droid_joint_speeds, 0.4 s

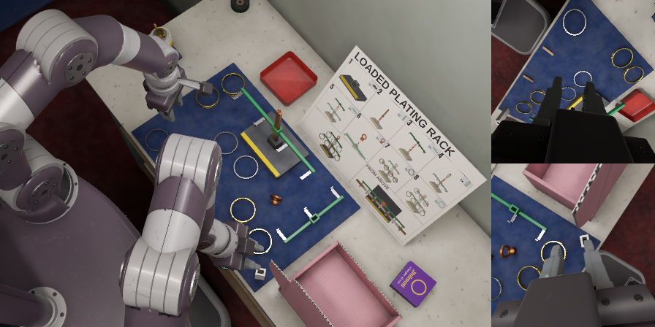R joints -40 43 36 115 65 -34 27, 322 -122 155, 35 -38 -86, -75 -66 -1, 31. L joints 10 0 66 86 1 28 108, 375 245 251, 0 -1 -100, 88 48 0, 32. Torso joints 884. Base. Camera 165 -273 1387, 21 26 -94, 78 -62 1

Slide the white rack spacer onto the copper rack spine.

[0.23, 0.20, 0.23, -0.24, -0.40, -0.16, 0.22, 0.67, 0.00, 0.00, 0.00, 0.00, 0.00, 0.00, 0.00, 0.66, 0.000, 0.000, 0.000, 0.000]
